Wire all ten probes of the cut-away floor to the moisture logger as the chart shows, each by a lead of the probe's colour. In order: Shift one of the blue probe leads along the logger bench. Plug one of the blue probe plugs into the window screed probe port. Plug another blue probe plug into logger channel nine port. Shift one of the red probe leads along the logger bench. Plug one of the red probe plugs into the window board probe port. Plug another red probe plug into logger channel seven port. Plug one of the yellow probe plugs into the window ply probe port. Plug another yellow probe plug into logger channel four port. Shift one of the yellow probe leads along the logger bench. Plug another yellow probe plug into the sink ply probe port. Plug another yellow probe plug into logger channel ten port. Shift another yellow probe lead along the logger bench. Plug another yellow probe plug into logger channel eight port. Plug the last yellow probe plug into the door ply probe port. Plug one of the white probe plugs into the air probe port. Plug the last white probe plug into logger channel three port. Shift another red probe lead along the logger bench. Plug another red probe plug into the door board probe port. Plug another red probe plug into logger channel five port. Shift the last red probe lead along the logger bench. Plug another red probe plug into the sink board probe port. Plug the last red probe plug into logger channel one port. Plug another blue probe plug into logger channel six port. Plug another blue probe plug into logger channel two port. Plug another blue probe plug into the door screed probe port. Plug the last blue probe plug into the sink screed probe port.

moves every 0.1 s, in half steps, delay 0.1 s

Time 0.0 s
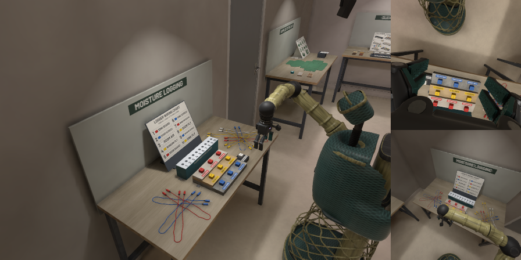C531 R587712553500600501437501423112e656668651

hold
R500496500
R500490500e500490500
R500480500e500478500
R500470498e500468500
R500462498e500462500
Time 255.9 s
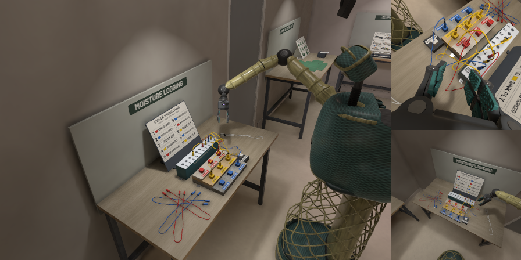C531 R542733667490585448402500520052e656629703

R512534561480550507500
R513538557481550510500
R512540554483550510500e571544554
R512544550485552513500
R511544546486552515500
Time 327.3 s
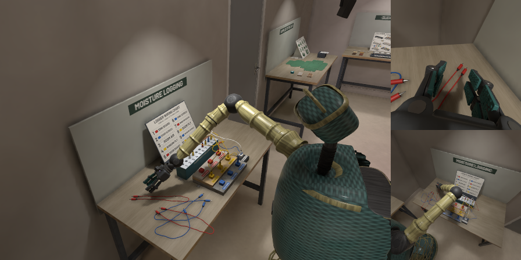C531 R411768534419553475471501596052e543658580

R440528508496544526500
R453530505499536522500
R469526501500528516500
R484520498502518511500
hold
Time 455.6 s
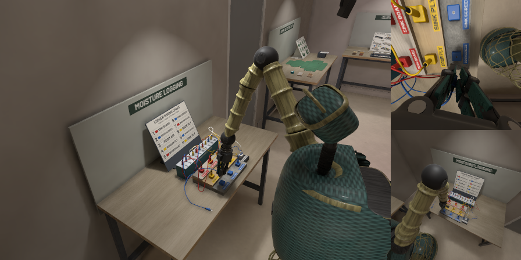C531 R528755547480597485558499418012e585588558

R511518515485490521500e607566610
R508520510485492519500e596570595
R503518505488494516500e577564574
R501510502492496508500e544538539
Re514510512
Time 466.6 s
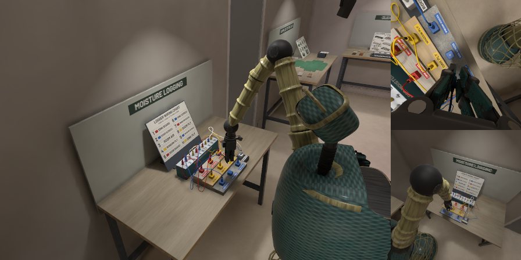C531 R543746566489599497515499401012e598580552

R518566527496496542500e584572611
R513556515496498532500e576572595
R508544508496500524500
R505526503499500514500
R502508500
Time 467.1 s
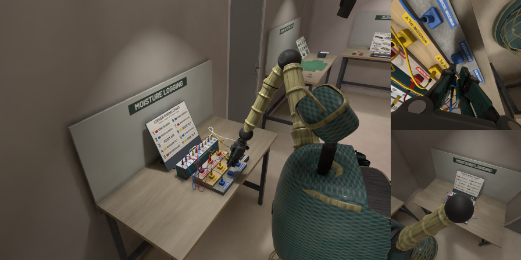C531 R546760571462592493517500401012e617597574

hold
R499498498500500500500
hold
R500500500
R504506501
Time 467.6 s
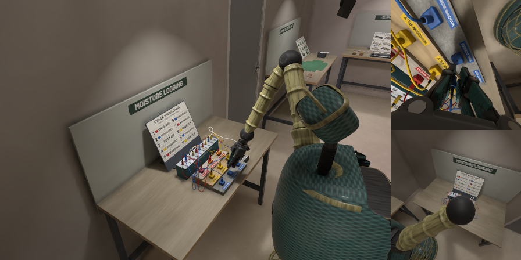C531 R546760571462592493517500401012e617597575

R512512503
R519518507
R523520508
R515522506500500498500
R504520501
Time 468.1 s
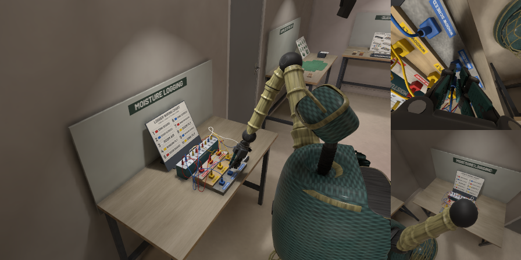C531 R550765572462592493517500401012e618601578

R499516498
R499510496
R502506499
R502506500
hold
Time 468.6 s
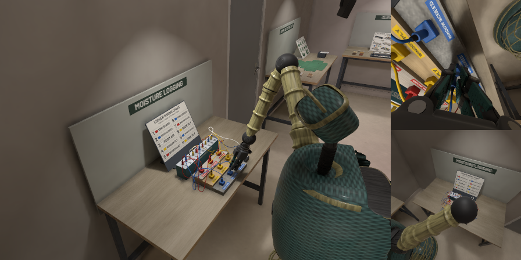C531 R550768572462592493517500402012e615602579

R498502500
hold
hold
R500506500
R500510500
R498512500
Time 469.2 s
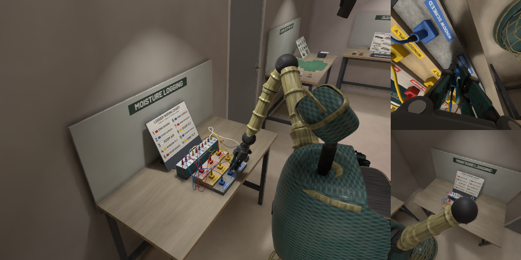C531 R550769572462592493517500402012e615603580

R498514500
R500514500
R500518500e491514510
R500520500e487516511
R500520500e480512507
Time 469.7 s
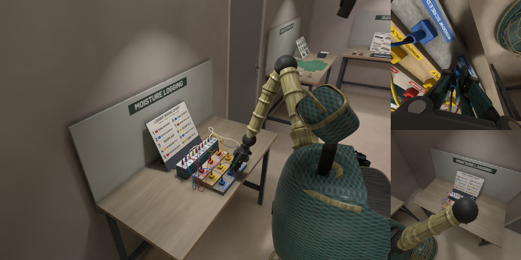C531 R550771572461592493517500402012e614606582

R500516500e479508503
Re473506500
hold
hold
R500506500
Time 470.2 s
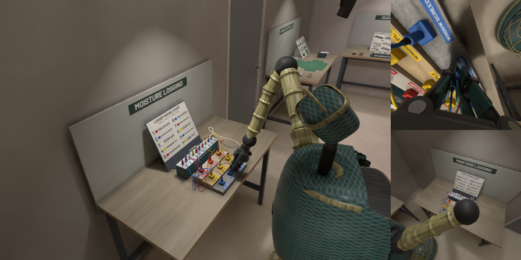C531 R550771572460592493518500402012e615606582

R500500500
R500498500
R500498500500500498515
R502498500
hold
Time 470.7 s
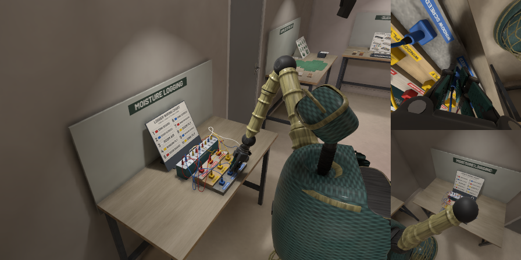C531 R550771572462592493518500402018e614605581

hold
R500496498
R502480499
R508460500
R514434501500500498500
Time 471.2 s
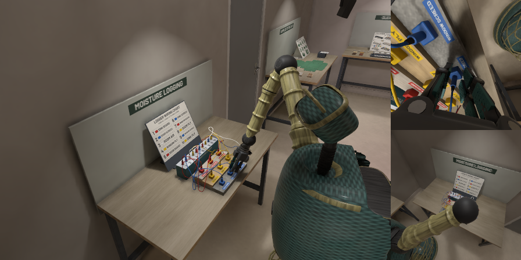C531 R551768573462592493517500402027e618602579

R518418502501500496500
R514432501501500496500
R506460499501500496500e507462463
R501472502501500496500e478464462
R503474503501500496500e475462459
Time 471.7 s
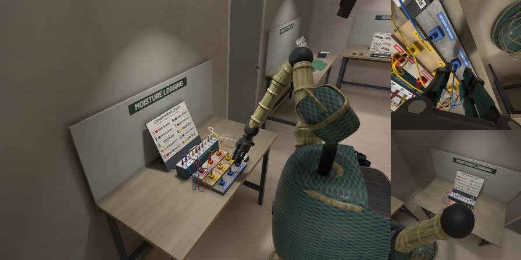C531 R554752573465593494517500401027e625589566

R506470499501500496500e477464459
R506468499e479466460
R508460502499500496525e471456442
R511442507500500492500e458438410
R520428509502500492500e453432390
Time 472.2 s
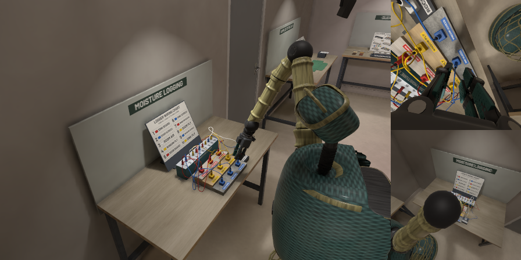C531 R556743574469595494517499401037e617576550

R542428514502500492500e455440390
R562442525502500490500e461456408
R575466537503500488500e469476441
R580488542501498488500e461490466
R579498540500500490500e449498481
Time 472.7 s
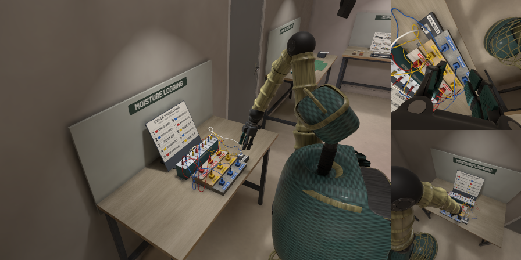C531 R571728580476597496517500401052e607566530

R569498531502500492500e445502489
R553498521502500492500e449504492
R537502515e458506496
R520502509501500496500e468506496
Re484502498
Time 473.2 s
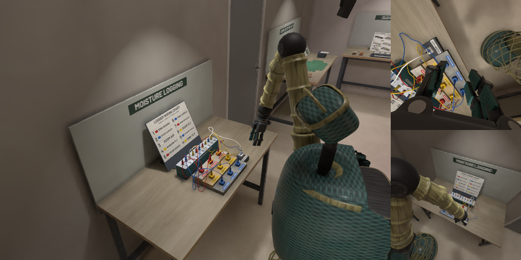C531 R586727587481598497517500401052e597567528

hold
R499500498e501502502
Re504502501
hold
hold
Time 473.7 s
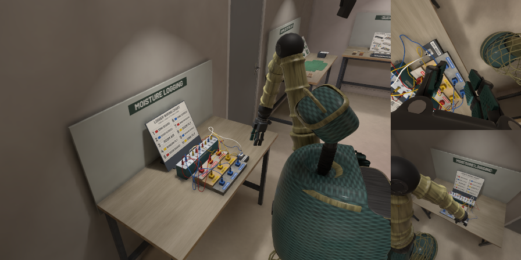C531 R586727587482598497517500402052e597567528

hold
hold
hold
hold
hold
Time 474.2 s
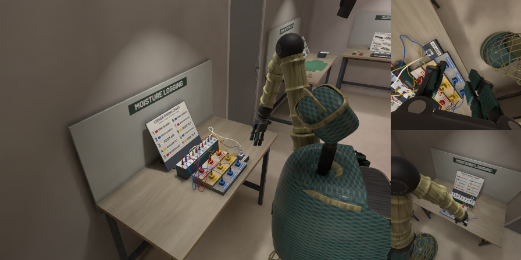C531 R586727587482598497517500402052e597567528

hold
hold
hold
hold
hold
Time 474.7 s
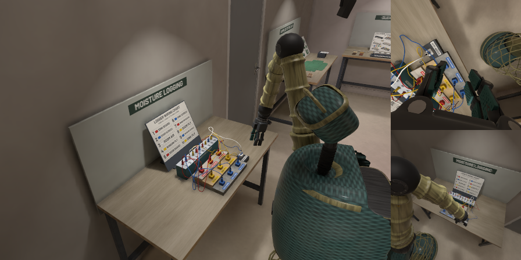C531 R586727587482598497517500402052e597567528

done
